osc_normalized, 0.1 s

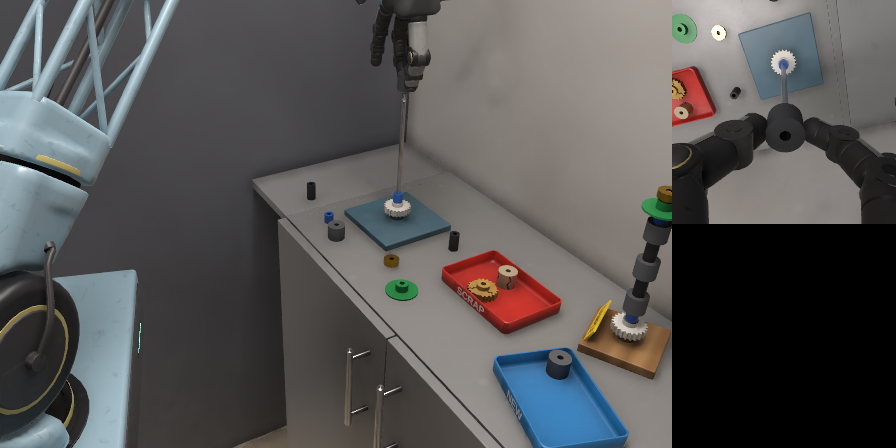R 622 602 1105, 1 1 -100, -1 100 1, 25, tips 0 -24 176, 30 94 176, 0 24 178, -30 94 176. Camera 276 -498 1514, 17 83 -53, 98 -20 1

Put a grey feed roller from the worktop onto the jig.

[-0.005, -0.001, -0.015, 0.000, 0.000, 0.000, 0.87, 0.000, 0.000, 0.000, 0.000, 0.000, 0.000, 0.000, 0.000, 0.000, 0.000, 0.000, 0.000]
